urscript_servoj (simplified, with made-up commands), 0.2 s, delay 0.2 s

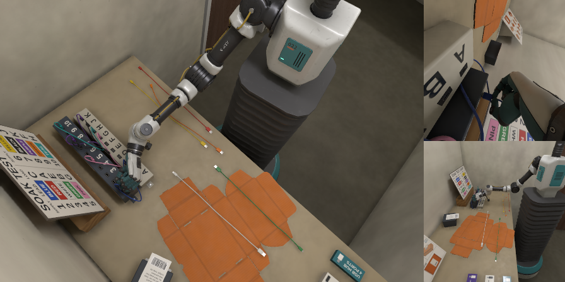R joints 25 16 65 77 -32 -140, 669 -298 921, 90 -26 -35, 31 95 7, 0, tips 15 39 106, 19 52 108, 7 45 63, -11 43 56, -22 42 51. Torso joints 458. Base. Camera 789 47 2041, -39 -13 -91, -53 84 11
servoj([0.4308, 0.2866, 1.1390, 1.3446, -0.5526, -2.4348])
rq_move(255)
set_thumb([0.015, 0.039, 0.106])
set_index([0.019, 0.052, 0.108])
set_middle([0.007, 0.045, 0.063])
set_ring([-0.011, 0.043, 0.056])
set_little([-0.022, 0.042, 0.051])
set_torso([0.458])
set_base([0.000, 0.000, 0.0000])

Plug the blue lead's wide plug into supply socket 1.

servoj([0.4412, 0.2886, 1.0754, 1.4119, -0.5538, -2.5145])
set_thumb([0.019, 0.050, 0.099])
set_index([0.021, 0.040, 0.100])
set_middle([0.007, 0.045, 0.064])
set_base([0.000, 0.000, -0.0001])
